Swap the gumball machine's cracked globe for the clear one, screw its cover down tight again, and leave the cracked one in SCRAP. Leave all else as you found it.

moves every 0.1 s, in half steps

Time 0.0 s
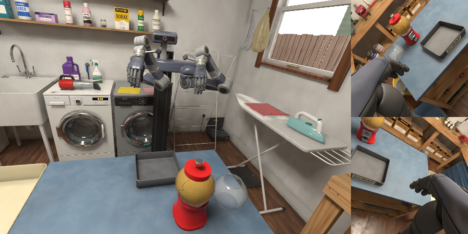C526 R457570497500600500494500400096t515488623i521606624m504606625r487607622l472604602e483582551 L540577513500600500506500600096t515512623i521394624m504394625r487393622l472396602e594578554

R498504498 L496502498
hold
Ri501500500r500489501l500498501
Ri502500500m501500500r500458494l502476507
Rm502500500r502437467l506446496
Rm502500500r503449447l507439468
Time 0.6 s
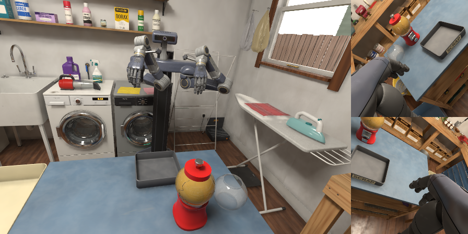C526 R457570498500600500494500400096t515488623i523605624m505606625r488563614l474578609e483582551 L540577513500600500506500600096t515512623i521394624m504394625r487393622l472396602e594578554

Ri501500500r502476456l505460455
Rr501496479l501489465
Rl500501483
Rr500500498l500501494
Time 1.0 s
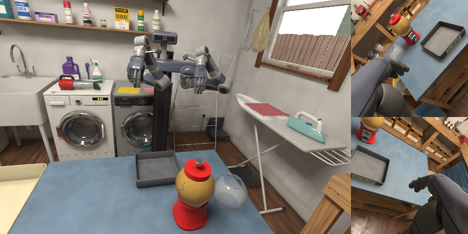C526 R457570498500600500494500400096t515488623i524605624m506606625r490539570l478539563e483582551 L540577513500600500506500600096t515512623i521394624m504394625r487393622l472396602e594578554

Rr500501496l501500496
Li501500500r500511501l500502501
Rr500500498 Li502500500m501500500r500542494l502524507
Rr500500499 Li502500500m502500500r502564467l506554496
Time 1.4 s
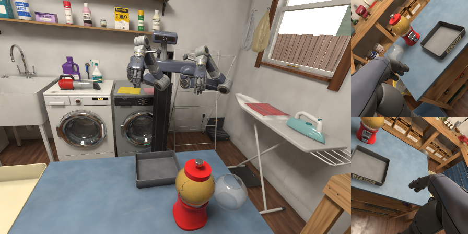C526 R457570498500600500494500400096t515488623i524605624m506606625r490540567l479539559e483582551 L540577513500600500506500600096t515512623i522395624m504394625r487409622l472402605e594578554

Lr503552448l507561468
Lr502524456l504538454
Ll502512463
Lr500500495l500500483
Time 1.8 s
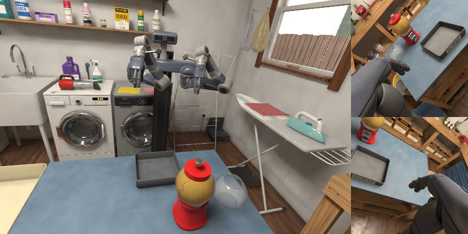C526 R457570498500600500494500400096t515488623i524605624m506606625r490540566l479539559e483582551 L540577513500600500506500600096t515512623i523394624m506394625r490461571l478461565e594578554

Lr500499495l501500494
R496500498 L498500496r500499496
R496492498e508486508 L498492496e509498512
R496482496e508476508 L496480498e509486512
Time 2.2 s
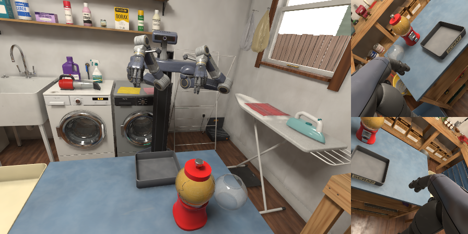C526 R457568498500600500494500400096t515488623i524605624m506606625r490540566l479539559e483581551 L540575513500600500506500600096t515512623i523394624m506394625r490460567l479461559e594577554

R496474498e508468508 L496472498e509476512
R498464498e508460508 L496464498e509470512
R498454498e508450510 L496454498e507460512
R496452498e506448508 L496450498e506460510
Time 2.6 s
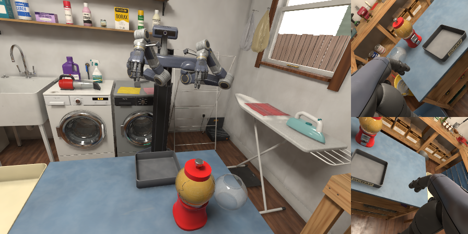C526 R457560498500600500494500400096t515488623i524605624m506606625r490540566l479539559e483572551 L540567513500600500506500600096t515512623i523394624m506394625r490460567l479461559e594568554

R496458498e506454508 L498456498e508464510
R496462496e508458508 L496462496e509468512
R498460496e508456508 L496460496e509466512
R498460496e508454508 L496458496e509466512
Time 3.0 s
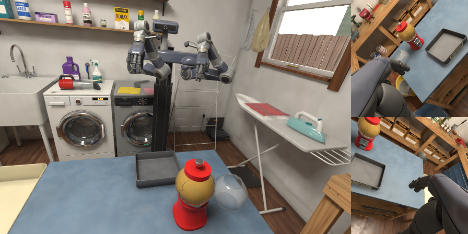C526 R457549497500600500494500400096t515488623i524605624m506606625r490540566l479539559e483562551 L540556513500600500506500600096t515512623i523394624m506394625r490460567l479461559e594558554

R496460498e508456510 L496458498e509466512
R496468498e510462510 L496466498e509472512
R496464498e510458510 L496464498e509470512
R498460496e508456510 L498460496e509466512
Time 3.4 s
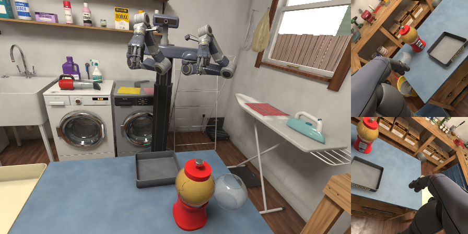C526 R457540498500600500494500400096t515488623i524605624m506606625r490540566l479539559e483553551 L540547513500600500506500600096t515512623i523394624m506394625r490460567l479461559e594549554

R498460498e508456508 L498460496e509466512
R496464498e510458510 L496462498e509468514
R496468498e510462510 L496466498e509472514
R496468496e508464508 L496468496e509474512
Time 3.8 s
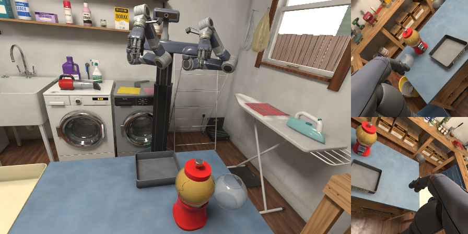C526 R457531498500600500494500400096t515488623i524605624m506606625r490540566l479539559e483544551 L540538513500600500506500600096t515512623i523394624m506394625r490460567l479461559e594540554

R496466496e508460508 L496464496e509470512
R496464498e510458510 L496462498e511468515
R498462498e510456510 L496460498e511466515
R498462498e510458510 L496462498e511470515
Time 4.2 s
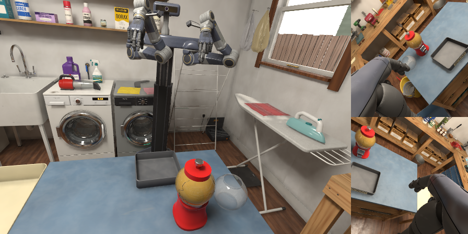C526 R457522498500600500494500400096t515488623i524605624m506606625r490540566l479539559e483535551 L540529513500600500506500600096t515512623i523394624m506394625r490460567l479461559e594531554

R496470498e511464513 L496470496e511476515
R496482496e511476513 L496482496e513486517
R498494496 L498492496
hold
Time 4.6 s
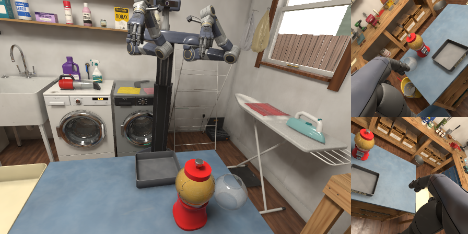C526 R457517498500600500494499400096t515488623i524605624m506606625r490540566l479539559e483530551 L540524513500600500506500600096t515512623i523394624m506394625r490460567l479461559e594525554

hold
hold
hold
hold
R492500496
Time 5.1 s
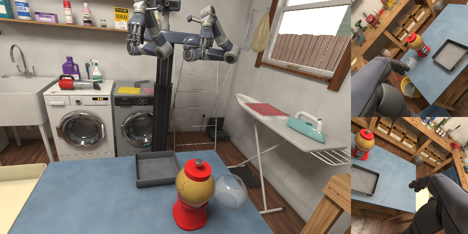C526 R457517498500600500494500400096t515488623i524605624m506606625r490540566l479539559e483530551 L540524513500600500506500600096t515512623i523394624m506394625r490460567l479461559e594525554

R488496491498504498500
R483492487494506498500e496500496
R475486483490508498500e489506487
R467482478486512497500e485508483
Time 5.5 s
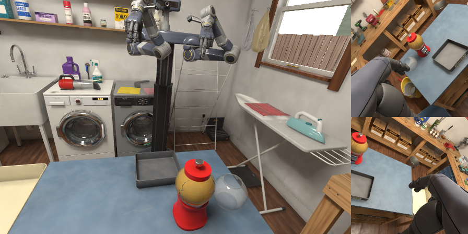C526 R453514495501600494488494401096t515488623i524605624m506606625r490540566l479539559e480530548 L540524513500600500506500600096t515512623i523394624m506394625r490460567l479461559e594526554

R459476476484516497500e477510477
R453472476482516497500e467510470
R449470476478518499500e461512468
R445464475476518499500e454512466
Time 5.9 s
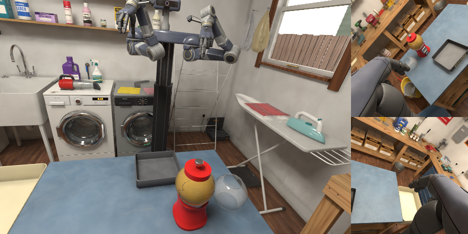C526 R443507489500598478475479405096t515488623i524605624m506606625r490540566l479539559e471533540 L540524513500600500506500600096t515512623i523394624m506394625r490460567l479461559e594525554

R441464475476518499500e440510461
R439464477476520501500e434514461
R437464477476520503500e427512467
R439468479476518505500e415514468
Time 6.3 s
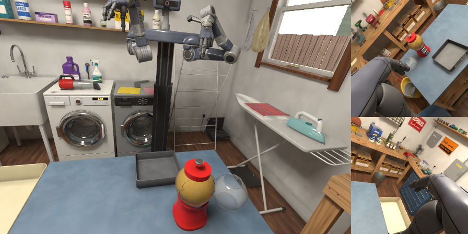C526 R430498484494592461462462416096t515488623i524605624m506606625r490540566l479539559e454536531 L540524513500600500506500600096t515512623i523394624m506394625r490460567l479461559e594525554

R441474481478516505500e411510474
R441480483480514507500e403512479
R443490483484512507500e398512487
R443502481490512508500e394508497
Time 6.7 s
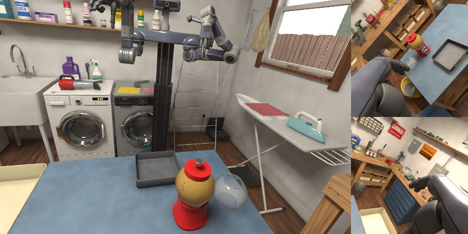C526 R417493481484585450456448426096t515488623i524605624m506606625r490540566l479539559e430541526 L540524513500600500506500600096t515512623i523394624m506394625r490460567l479461559e594526554

R443512483494510508500e396506505
R443530483498510506500e393510515
R443542483502510504500e391506525
R441552485506508502500e398504533
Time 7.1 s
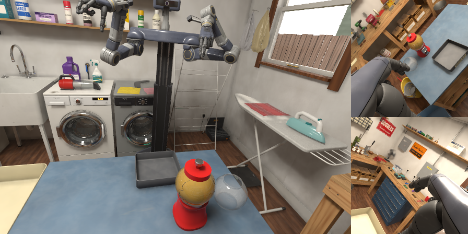C526 R405500478476584451453446430096t515488623i524605624m506606625r490540566l479539559e404544530 L540524513500600500506500600096t515512623i523394624m506394625r490460567l479461559e595525554

R434568489510508500500e404504542
R432576495514510497500e406500550
R432586503518512495500e417500552
R432592509518512491500e423498559
